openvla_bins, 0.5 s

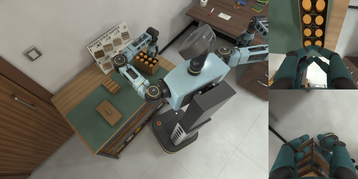R 851 -356 1187, 12 46 88, 16 86 -48, 20, tips 19 -18 131, 19 18 131, -19 18 131, -19 -18 131. L 144 -269 1180, 12 46 88, 64 -72 29, 0, tips 19 7 130, 19 -7 130, -19 -5 130, -19 9 131. Base. Camera 1148, -12 -46 -88

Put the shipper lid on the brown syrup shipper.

128 128 128 128 128 128 46 128 128 128 128 128 128 128 128 128 128 128 128 71 188 110 128 130 131 61 128 142 129 128 114 130 128 114 130 128 140 130 128 128 128
